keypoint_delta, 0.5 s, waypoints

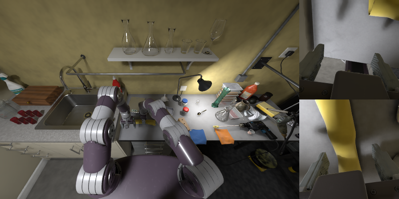R -51 851 501, 0 100 0, 2 0 100, 84. L -179 807 405, 1 99 -10, 100 0 1, 92. Base. Head 0 48. Camera 1694, 0 74 67, 100 0 0

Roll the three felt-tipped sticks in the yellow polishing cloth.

R538479492501501490497501510 L500500500 B500500500
